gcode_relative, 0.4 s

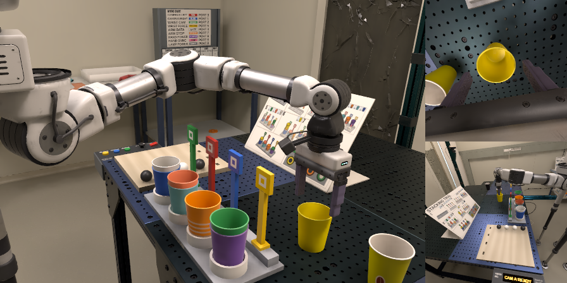R 737 -213 118, 0 0 -100, -1 100 0, 90. Base. Camera 214 -676 492, 47 81 -35, 87 -49 1

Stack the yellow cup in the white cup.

G91 G1 X0.8 Y1.0 Z-24.0
